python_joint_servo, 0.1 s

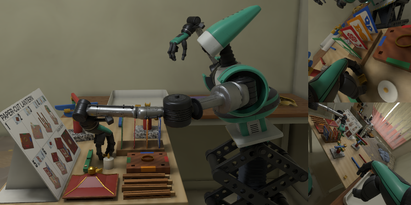R joints 141 102 -64 120 122 -107 3, 296 -366 333, 0 0 -100, 87 50 1, 40, tips 15 19 124, 24 74 125, 7 74 125, -10 40 66, -21 39 60. L joints 96 37 -79 49 117 -98 -102, 605 248 22, 0 0 -100, 43 90 0, 37, tips 15 -21 124, 24 -73 125, 6 -72 125, -10 -40 66, -21 -39 59. Torso joints 137. Base. Camera 392 1473 498, 2 -98 -22, -100 -2 0
right.servo_j([2.461, 1.778, -1.112, 2.094, 2.125, -1.868, 0.048])
right.gripper.move(0.040)
right.move_thumb(0.015, 0.019, 0.124)
right.move_index(0.024, 0.074, 0.125)
right.move_middle(0.007, 0.074, 0.125)
right.move_ring(-0.010, 0.040, 0.066)
right.move_little(-0.021, 0.039, 0.060)
left.servo_j([1.682, 0.640, -1.373, 0.851, 2.041, -1.708, -1.774])
left.gripper.move(0.037)
left.move_thumb(0.015, -0.021, 0.124)
left.move_index(0.024, -0.073, 0.125)
left.move_middle(0.006, -0.072, 0.125)
left.move_ring(-0.010, -0.040, 0.066)
left.move_little(-0.021, -0.039, 0.059)
torso.move(0.137)
base.move(0.000, 0.000, 0.000)

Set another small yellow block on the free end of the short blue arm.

right.gripper.move(0.041)
right.move_index(0.024, 0.075, 0.125)
left.servo_j([1.678, 0.639, -1.372, 0.851, 2.040, -1.704, -1.776])
left.move_index(0.024, -0.072, 0.125)
left.move_ring(-0.011, -0.040, 0.066)
